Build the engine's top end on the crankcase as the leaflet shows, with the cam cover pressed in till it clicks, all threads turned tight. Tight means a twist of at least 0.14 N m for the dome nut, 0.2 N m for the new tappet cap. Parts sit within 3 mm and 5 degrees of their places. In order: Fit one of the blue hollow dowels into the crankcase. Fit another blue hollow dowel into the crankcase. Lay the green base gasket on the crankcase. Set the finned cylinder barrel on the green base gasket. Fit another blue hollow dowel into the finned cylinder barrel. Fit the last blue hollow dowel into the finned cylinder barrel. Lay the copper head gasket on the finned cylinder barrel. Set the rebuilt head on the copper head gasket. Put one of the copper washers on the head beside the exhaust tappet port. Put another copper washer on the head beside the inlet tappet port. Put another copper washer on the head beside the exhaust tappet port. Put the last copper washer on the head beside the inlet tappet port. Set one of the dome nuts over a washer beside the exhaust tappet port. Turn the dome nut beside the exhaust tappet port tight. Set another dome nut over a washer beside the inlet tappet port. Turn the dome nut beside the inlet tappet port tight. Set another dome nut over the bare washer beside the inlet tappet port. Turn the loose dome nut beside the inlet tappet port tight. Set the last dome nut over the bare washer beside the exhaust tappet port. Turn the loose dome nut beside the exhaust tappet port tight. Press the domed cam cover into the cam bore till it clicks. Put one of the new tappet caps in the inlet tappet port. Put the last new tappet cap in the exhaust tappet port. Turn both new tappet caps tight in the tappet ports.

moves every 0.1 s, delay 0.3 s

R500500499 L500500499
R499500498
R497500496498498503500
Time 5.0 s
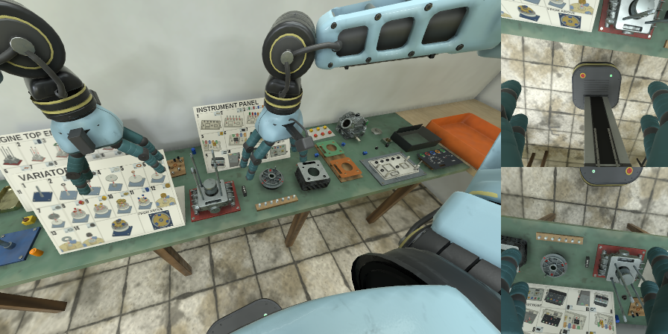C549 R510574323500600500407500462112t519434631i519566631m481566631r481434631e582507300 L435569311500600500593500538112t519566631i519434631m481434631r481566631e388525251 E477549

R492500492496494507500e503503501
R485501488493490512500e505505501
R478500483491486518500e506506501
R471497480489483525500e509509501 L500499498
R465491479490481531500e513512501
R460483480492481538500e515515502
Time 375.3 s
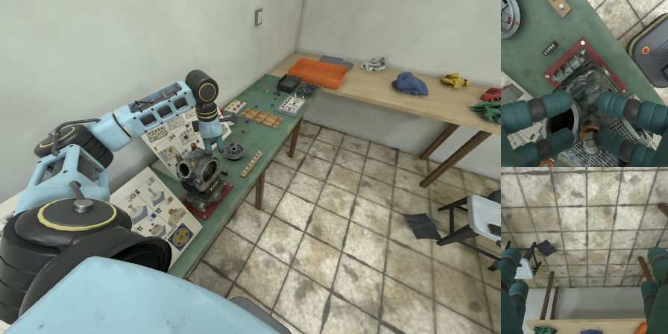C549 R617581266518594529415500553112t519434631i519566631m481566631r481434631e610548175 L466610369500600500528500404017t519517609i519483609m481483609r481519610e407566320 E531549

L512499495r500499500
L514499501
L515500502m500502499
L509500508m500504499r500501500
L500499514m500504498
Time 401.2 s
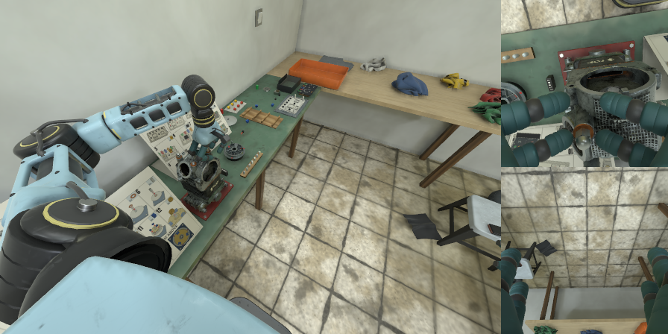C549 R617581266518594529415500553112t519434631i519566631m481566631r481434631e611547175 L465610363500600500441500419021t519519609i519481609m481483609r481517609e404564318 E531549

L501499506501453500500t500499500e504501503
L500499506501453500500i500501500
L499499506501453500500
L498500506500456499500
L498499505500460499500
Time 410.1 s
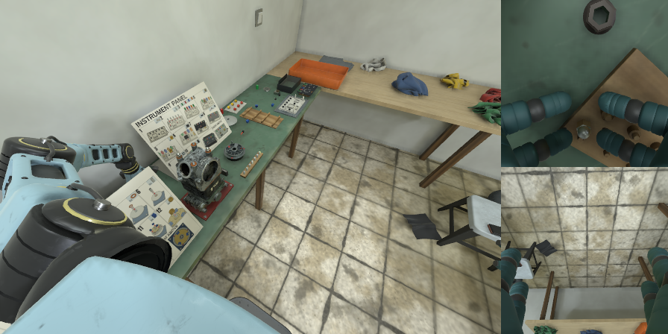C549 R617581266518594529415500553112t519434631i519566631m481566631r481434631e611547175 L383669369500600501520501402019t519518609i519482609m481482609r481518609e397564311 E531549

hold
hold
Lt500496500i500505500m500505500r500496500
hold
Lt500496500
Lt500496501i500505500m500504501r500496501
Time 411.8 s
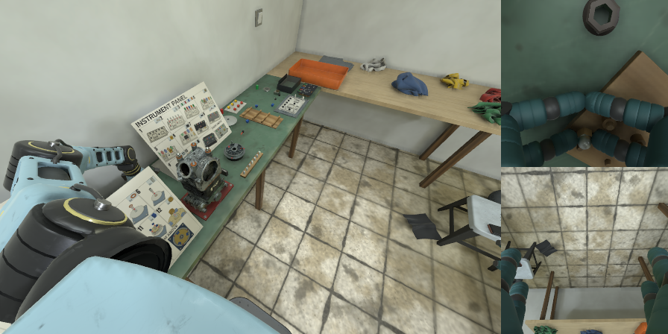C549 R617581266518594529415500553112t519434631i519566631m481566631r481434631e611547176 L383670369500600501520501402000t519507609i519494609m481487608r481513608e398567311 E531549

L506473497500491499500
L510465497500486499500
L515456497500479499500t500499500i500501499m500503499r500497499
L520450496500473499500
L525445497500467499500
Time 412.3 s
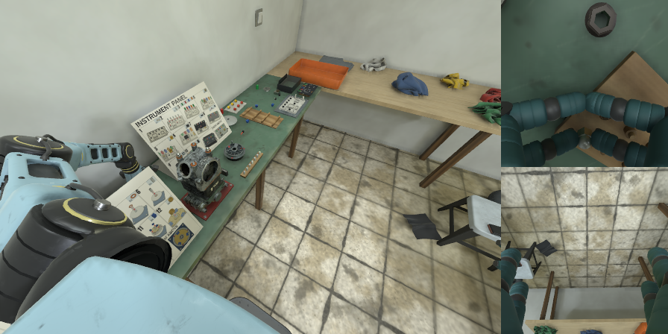C549 R617581266518594529415500553112t519434631i519566631m481566631r481434631e611547175 L384665369500600500524500403000t519507608i519494608m481488609r481513608e396562310 E531549

L529443498500464498500
L532442502499462498500
L535442505499461498500m500503498
L538443509498460498500i500502499
L541444512498460498500t500500499i500501499e500499500
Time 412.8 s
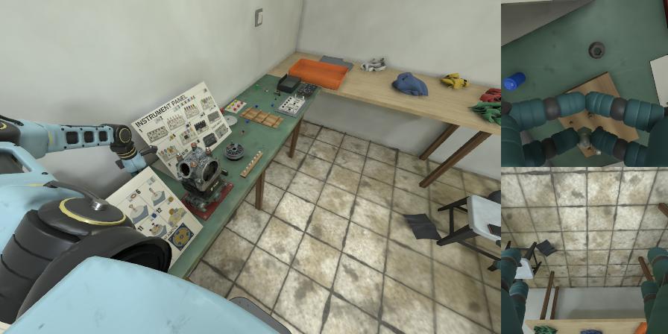C549 R617581266518594529415500553112t519434631i519566631m481566631r481434631e611547176 L395641368501600502566501425000t519507609i519494608m481488609r481513609e390543302 E531549

L544447514498460499500
L547451514498461499500
L550459513498461500500t500499499i500502499
L552466511499460500500
L553475509499461501500
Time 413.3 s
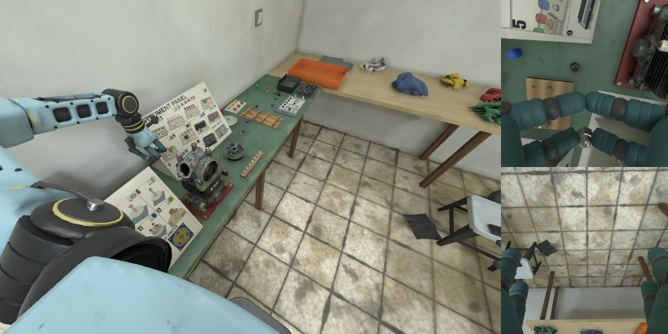C549 R617581266518594529415500553112t519434631i519566631m481566631r481434631e611547176 L410619372502600501596498471000t519507608i519494608m481488609r481513609e390541301 E531549

L551483506500463501500t500499500
L545491504500469500500
L538497502500474500500
L528500501500481500500
L519502500500487500500
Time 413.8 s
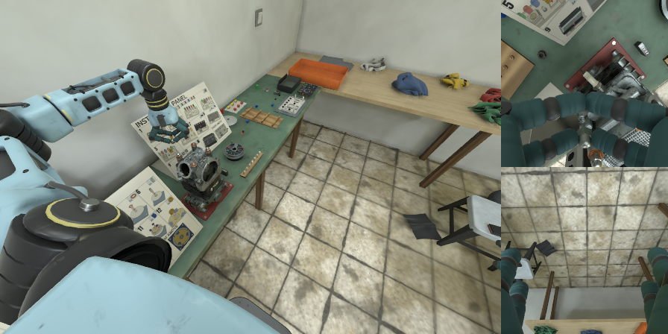C549 R617581266518594529415500553112t519434631i519566631m481566631r481434631e611547175 L433605377501600500596499530000t519507608i519494608m481488609r481513609e395552310 E531549

L510501499
L504501499
hold
hold
hold
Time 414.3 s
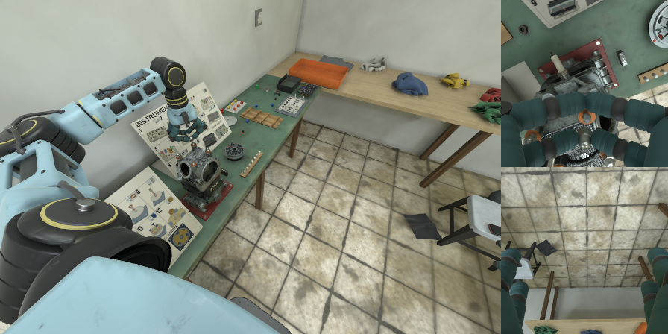C549 R617581266518594529415500553112t519434631i519566631m481566631r481434631e611548175 L445605378500600500583500555000t519507609i519494608m481488609r481513609e400559316 E531549

L499501500
L499504501
L499506501
L499507501
L500507500501503500500
L501506500501507500500
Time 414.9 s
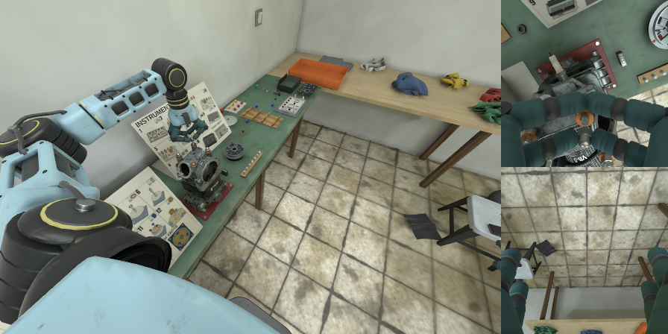C549 R617581266518594529415500553112t519434631i519566631m481566631r481434631e611548175 L445606378500600500583500555000t519507609i519494608m481488609r481513609e400559316 E531549

L503504500500519500500
L504501501500531500500
L506501502500540500500
L506500501500543500500
L506500500500538500500
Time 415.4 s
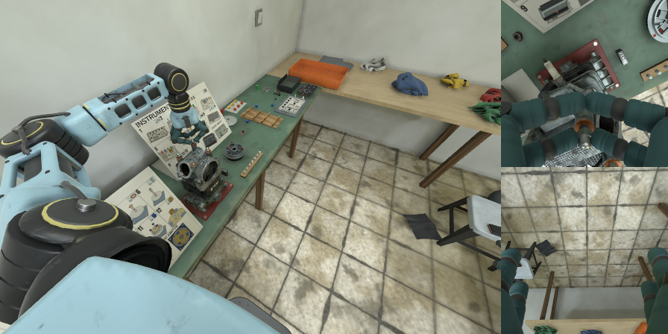C549 R617581266518594529415500553112t519434631i519566631m481566631r481434631e611548176 L445608379500600500590499543000t519507609i519494608m481488609r481513609e401560316 E531549

L505500499500530500500
L502500499501518500500
hold
hold
hold
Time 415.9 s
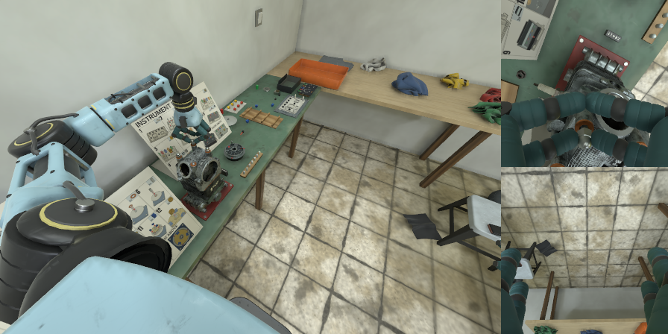C549 R617581266518594529415500553112t519434631i519566631m481566631r481434631e611548175 L448608379500600500599500488000t519507609i519494608m481488609r481513609e403562318 E531549

hold
Lt500502500i500498500m500501499r500499499
Lt500506501i500493501m500498500r500502500
Lt500509500i500490500m500496500r500504500
Lt500508500i500491500m500495500
Li500494500r500503500
Lm500498500
L500499499
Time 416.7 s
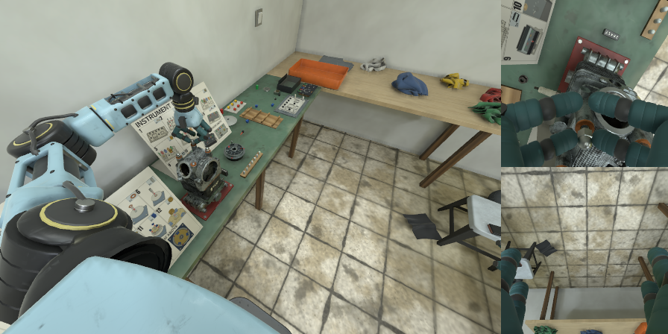C549 R617581266518594529415500553112t519434631i519566631m481566631r481434631e611548175 L448608379500600500599500485007t519512609i519489609m481486609r481515609e403562318 E531549

L500499498
L499500494
L500501490500499501500r500499500
L504501490
L508500493
L507499501
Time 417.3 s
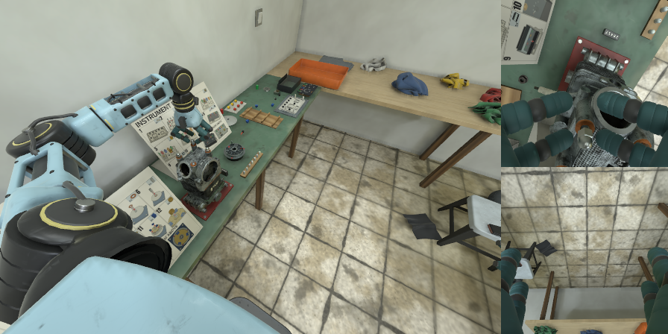C549 R617581266518594529415500553112t519434631i519566631m481566631r481434631e611548175 L448609379500600501599500485017t519517609i519483609m481483609r481518609e402561317 E531549

L503499508
L503500513
L503500514m500503499
L495500510
L485499505
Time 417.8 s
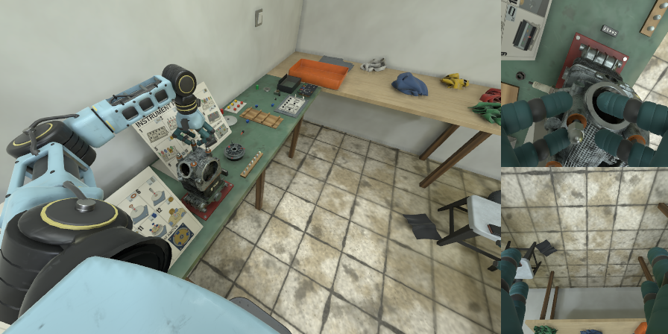C549 R617581266518594529415500553112t519434631i519566631m481566631r481434631e611548176 L450609378499600500599501485017t519517609i519483609m481481610r481517609e403562318 E531549

L485499497
L491499490
L495499486m500499500
L497500484r500499499
L505499487
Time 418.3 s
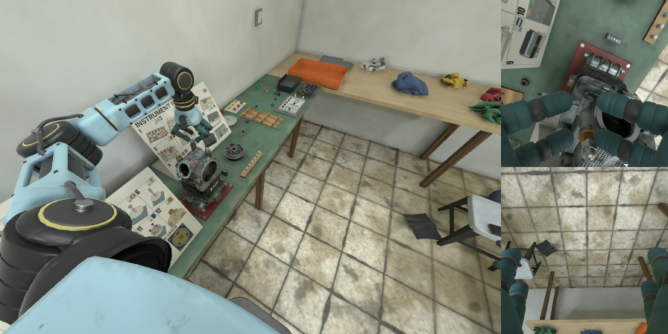C549 R617581266518594529415500553112t519434631i519566631m481566631r481434631e610548175 L447609381500600500599500485017t519517609i519483609m481483609r481517609e404563318 E531549

L513500491r500497498
L514500501
L508500509r500499500
L504500513m500501500
L503500513
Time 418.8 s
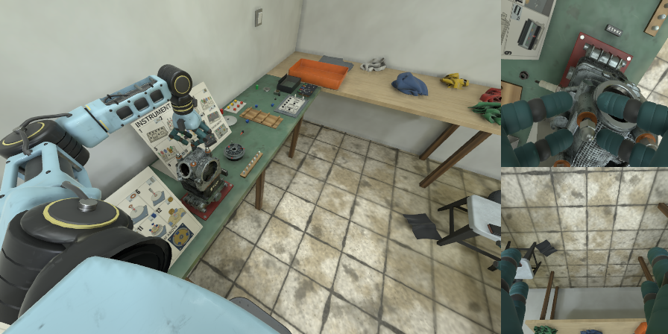C549 R617581266518594529415500553112t519434631i519566631m481566631r481434631e611548176 L449609377499600501599501485017t519517609i519483609m481482609r481517609e402562317 E531549

L494500509
L485499504m500503499
L485499497
L491499490m500501500
L495500486m500499500
